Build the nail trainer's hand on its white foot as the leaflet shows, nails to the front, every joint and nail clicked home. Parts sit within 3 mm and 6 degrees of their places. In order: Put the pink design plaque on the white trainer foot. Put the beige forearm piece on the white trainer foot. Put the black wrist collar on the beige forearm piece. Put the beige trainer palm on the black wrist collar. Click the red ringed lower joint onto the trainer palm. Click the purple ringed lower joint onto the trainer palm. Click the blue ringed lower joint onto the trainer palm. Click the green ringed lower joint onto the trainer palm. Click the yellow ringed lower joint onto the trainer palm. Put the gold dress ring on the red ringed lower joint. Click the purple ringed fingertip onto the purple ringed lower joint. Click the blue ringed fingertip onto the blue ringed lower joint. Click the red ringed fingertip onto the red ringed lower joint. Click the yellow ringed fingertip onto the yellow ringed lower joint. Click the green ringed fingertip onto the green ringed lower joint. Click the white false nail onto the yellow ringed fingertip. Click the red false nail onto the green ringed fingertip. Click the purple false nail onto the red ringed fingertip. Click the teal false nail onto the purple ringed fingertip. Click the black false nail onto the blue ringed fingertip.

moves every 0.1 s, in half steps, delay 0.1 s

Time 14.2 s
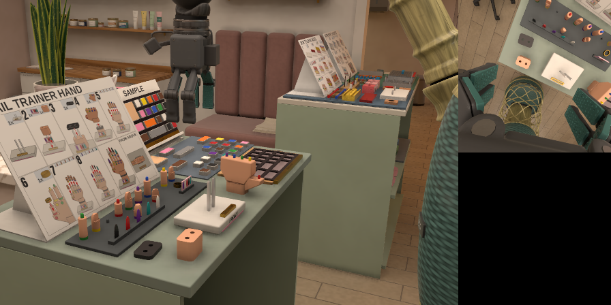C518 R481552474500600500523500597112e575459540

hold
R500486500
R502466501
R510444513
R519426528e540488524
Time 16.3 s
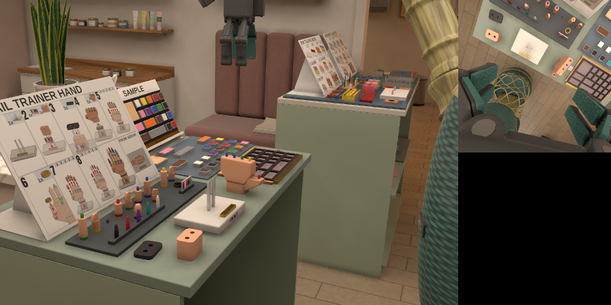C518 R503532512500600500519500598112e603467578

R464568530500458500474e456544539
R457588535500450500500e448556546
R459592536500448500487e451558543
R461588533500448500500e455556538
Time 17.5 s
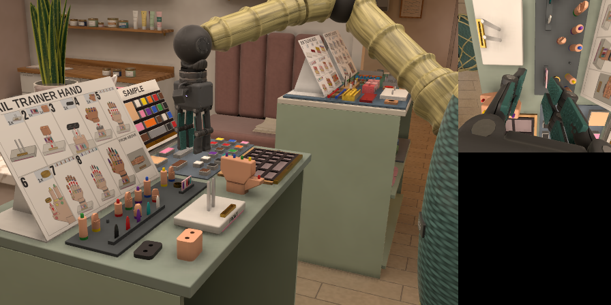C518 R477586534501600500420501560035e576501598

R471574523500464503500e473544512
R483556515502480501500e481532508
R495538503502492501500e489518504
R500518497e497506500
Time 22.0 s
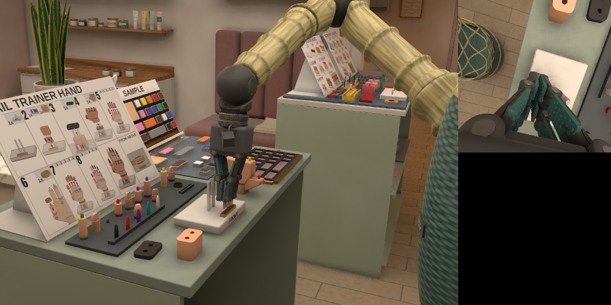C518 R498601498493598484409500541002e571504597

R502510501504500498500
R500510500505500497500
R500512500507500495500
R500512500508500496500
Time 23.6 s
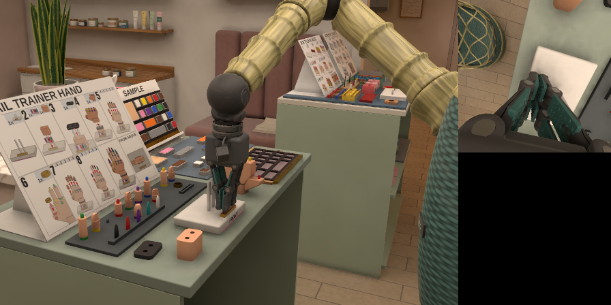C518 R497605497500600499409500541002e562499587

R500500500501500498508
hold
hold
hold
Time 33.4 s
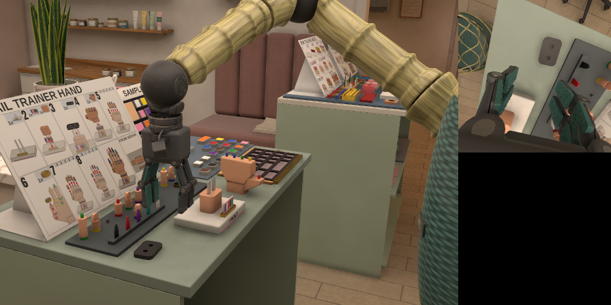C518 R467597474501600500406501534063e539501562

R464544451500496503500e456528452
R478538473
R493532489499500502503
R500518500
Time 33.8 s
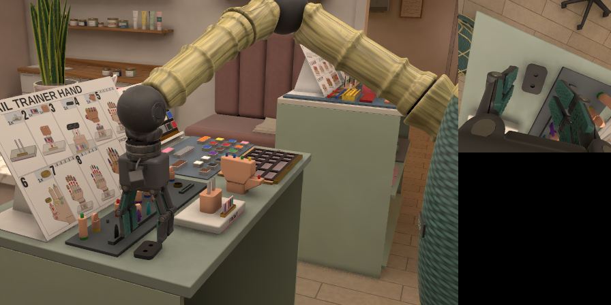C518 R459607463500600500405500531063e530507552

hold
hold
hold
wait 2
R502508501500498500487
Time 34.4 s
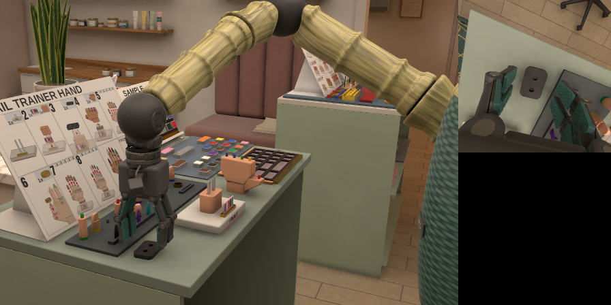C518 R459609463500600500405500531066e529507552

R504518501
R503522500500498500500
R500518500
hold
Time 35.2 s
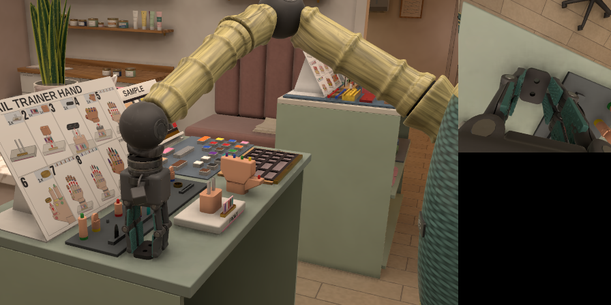C518 R460613464499600500405499530040e528509551

R500502500498500499490
R500502500498500499490
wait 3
R500502500500500500500
hold
hold
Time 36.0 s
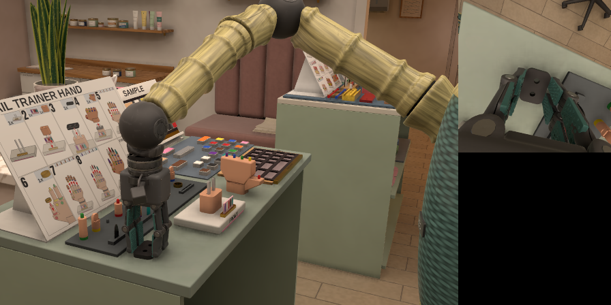C518 R460613464500600500404500530040e528509551

R500482500e503498505
R505460504e513488510
R519442525500502500500e532472528
R537436550500504500500e550464550
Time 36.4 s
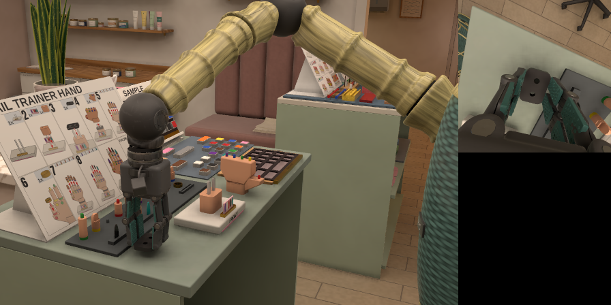C518 R461608465500600500405500530040e530507553

R547434566500506500500e562462564
R551436571501506498500e565466567
R553438572501506498500e570468566
R554442573501506498500e573472566
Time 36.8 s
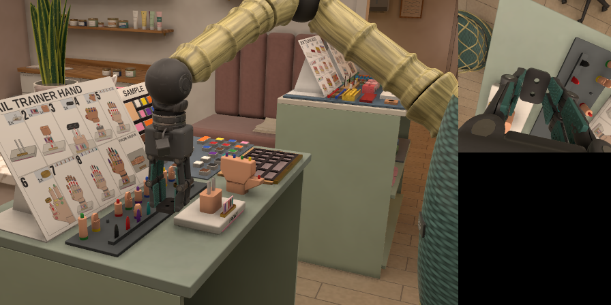C518 R471594479499600500406499534040e542499565

R557448576501506498500e575478567
R556458578500508497500e575486567
R556476578500508497500e572496564
R551496571501506498500e562504557
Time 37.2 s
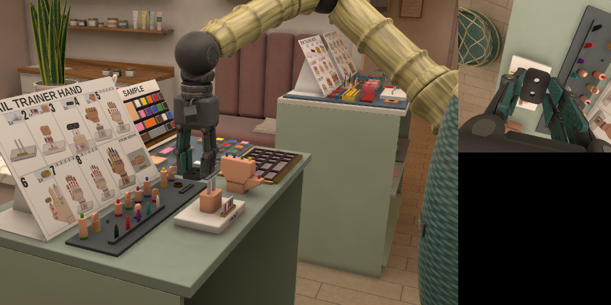C518 R483583495499600499408500539040e559495581

R534516545e534510535
R514526518
R500520503
hold
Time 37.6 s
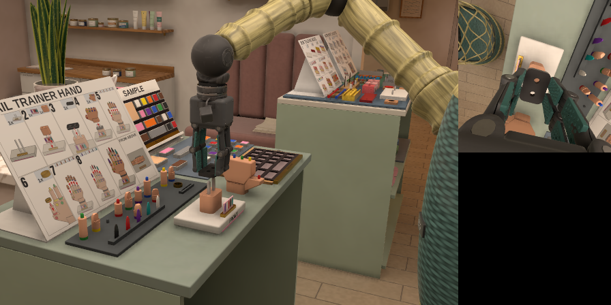C518 R489587504500600500409500541040e568496589

hold
hold
R501504498
R501508498
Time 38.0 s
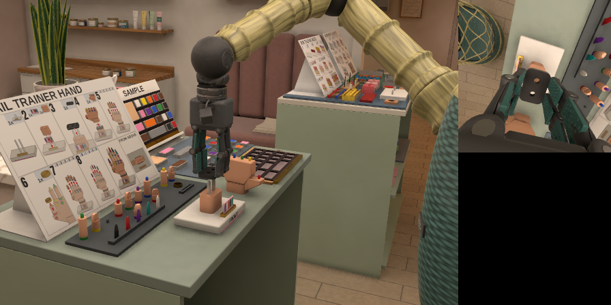C518 R489587504500600500409500541040e568496589

R500510500
R500512500
R500514500
R501514498
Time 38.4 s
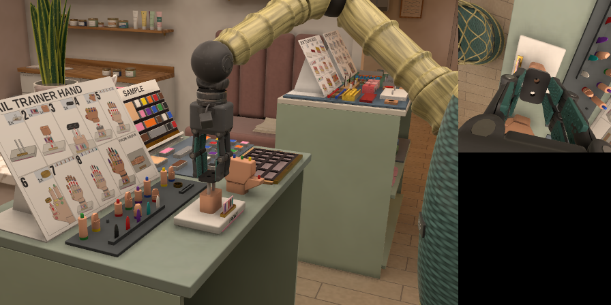C518 R489590504500600500409500541040e567497589

hold
R500504500
hold
hold
R500510500
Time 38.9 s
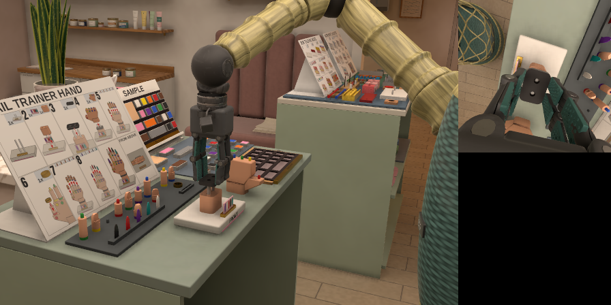C518 R489591504500600500409500541040e566497589

R500522500
R500524500e489512501
R500520500
R500516500
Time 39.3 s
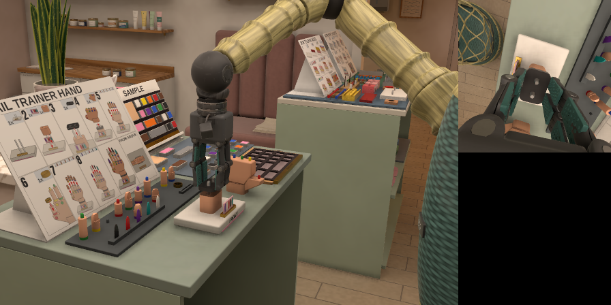C518 R489595504500600500409500541040e565499589

R501512498
hold
hold
R500500500500500500510
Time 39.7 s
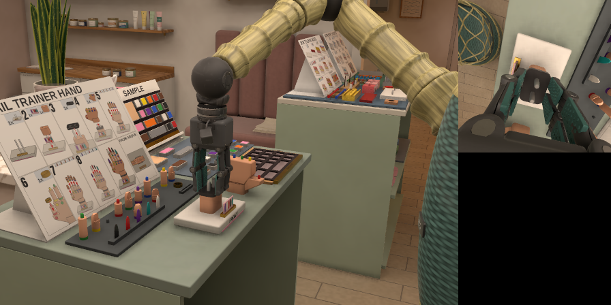C518 R489598504500600500409500541040e564500589

hold
hold
hold
hold
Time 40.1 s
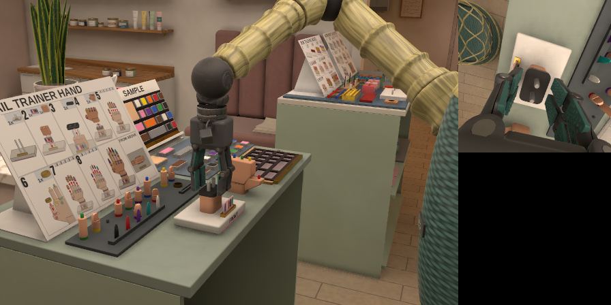C518 R489598504500600500409500541050e564500589

hold
R500482500
R500462500
R502448501500498500500e516488502
R505446509501488498500e521494512
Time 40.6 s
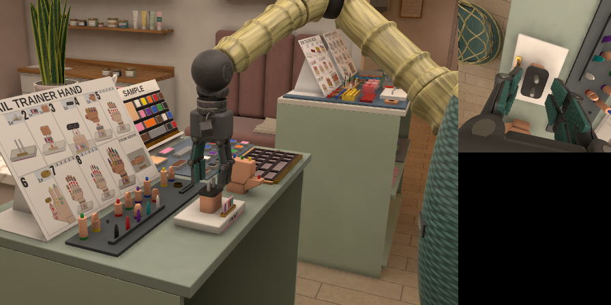C518 R489592504500600500409500540050e566498589

R516460544500454500500e539518541
R529478576500422500503e557544570
R535488591500408500500e563558581
R535492591500406500500e566558575
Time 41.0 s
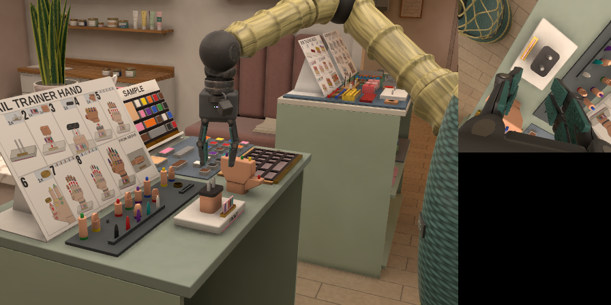C518 R494585516500600500400500500050e574502598

R533492584500408500500e565556567
R534490583501410498504e564554558
R534494583501414498500e563554552
R532500579501418498500e561552546
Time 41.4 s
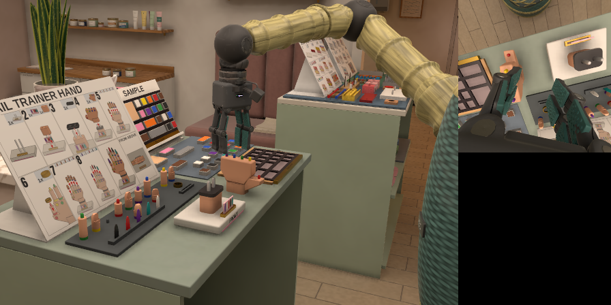C518 R501583534500600499423499436054e589514613

R522512556502442501500
R510526523502472501500
R500524503
hold
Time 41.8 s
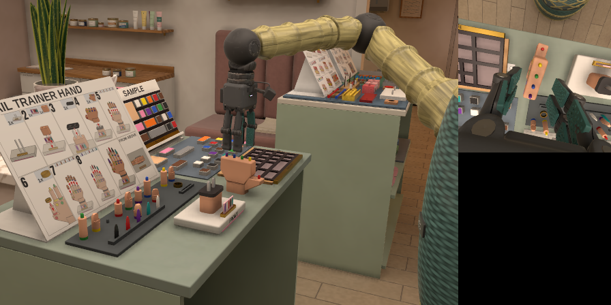C518 R505586544499600499450499413054e599523621

hold
hold
hold
hold
hold
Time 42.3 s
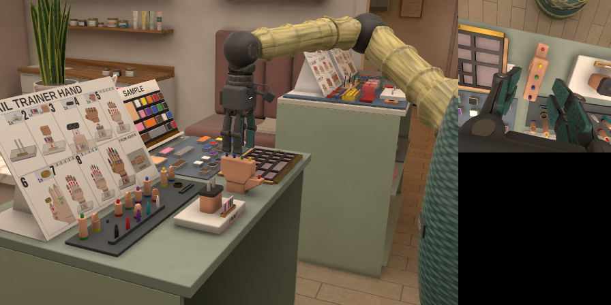C518 R505587544500600500450500414054e598524620

hold
R500512497501500498488
R498524496
R500532497
R500534500
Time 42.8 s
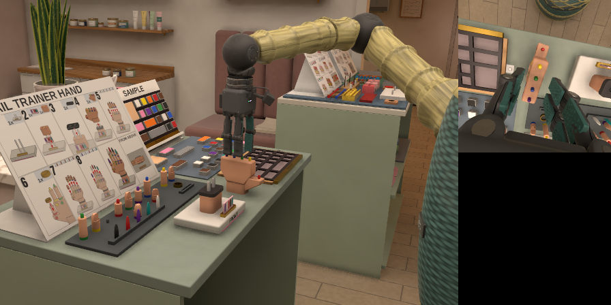C518 R505589544500600500450501414042e597524620

R500534500
R501532498e495518506
R500528497
R500524500
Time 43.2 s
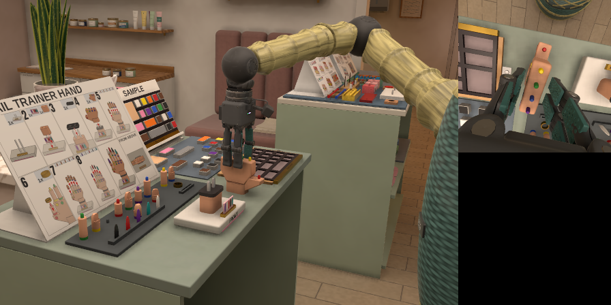C518 R505597544500600501450501414042e596527621

R500512500
hold
hold
R501500498500500500460
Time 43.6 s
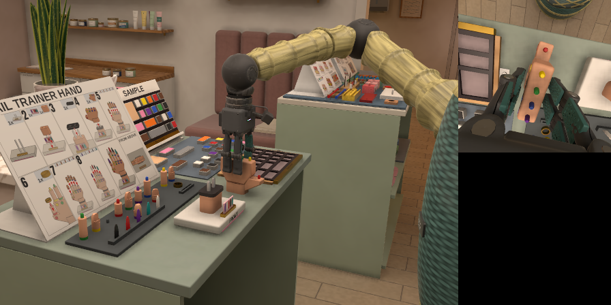C518 R505600544500600500450500414042e595528621

R501500498500500500460
R498500499500500500460
R498500499500500500470
hold
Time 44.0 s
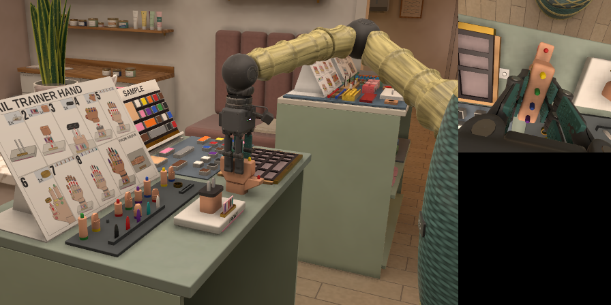C518 R505600544500600500450500414028e595528621

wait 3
R501482498
R499462494500504500500
R490444474500526500500
R480434451500550500500
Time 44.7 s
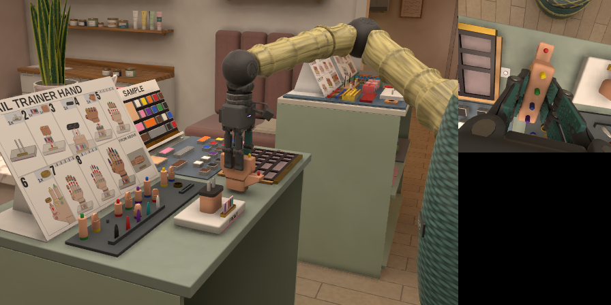C518 R505596544500600500449500414028e596526621

R475432435500564500500e457444458
R474436426500572500500e453438450
R472438426500578500500e454432443
R470440422500580500500e454430438
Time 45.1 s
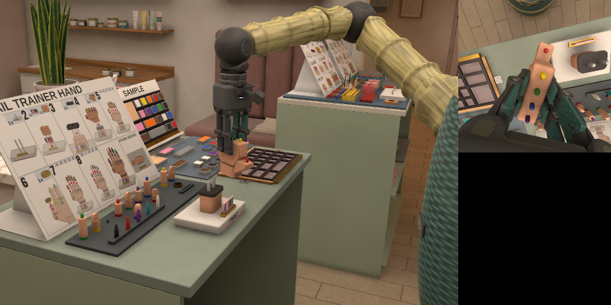C518 R500582531500600500416500446028e588514612

R469446420500582500500e457428432
R469456417500584500500e457428425
R469476420500582500500e459438426
R472496429500574500500e461452433
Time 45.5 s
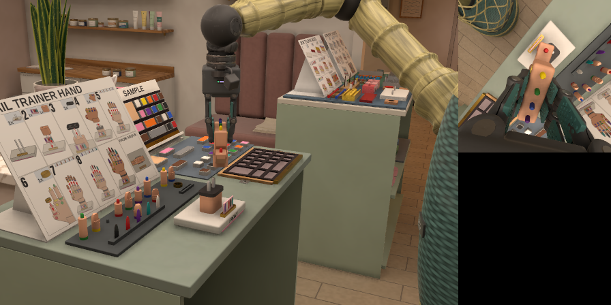C518 R493571514500600500400500505028e578498597

R484516456499546502500
R495524483499518502500
R501518498
hold
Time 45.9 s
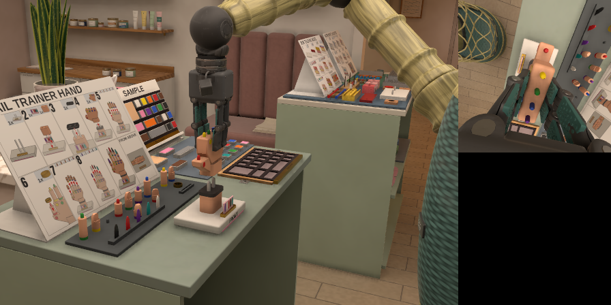C518 R489573503500600500409500540028e572491587

R500500500500500500500
hold
hold
hold
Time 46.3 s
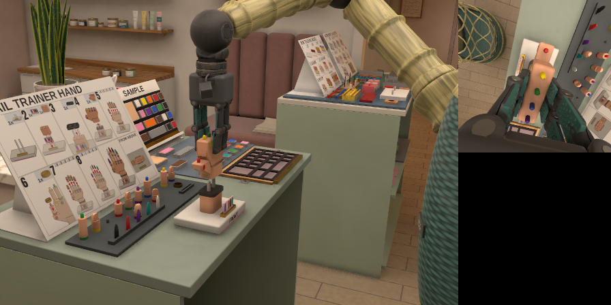C518 R489574503500600500409500541028e571492588

hold
R500498500
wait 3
R501504498
R501510498
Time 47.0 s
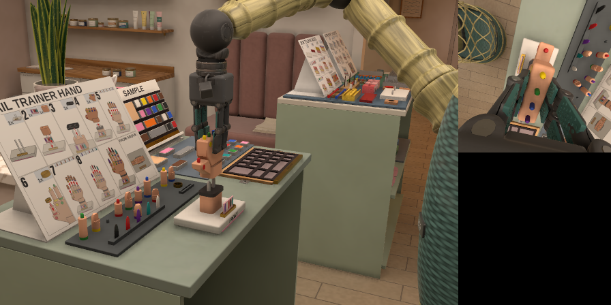C518 R489574504500600500409500541028e572492588

R500512500
R500512500
R501512498
R501512498
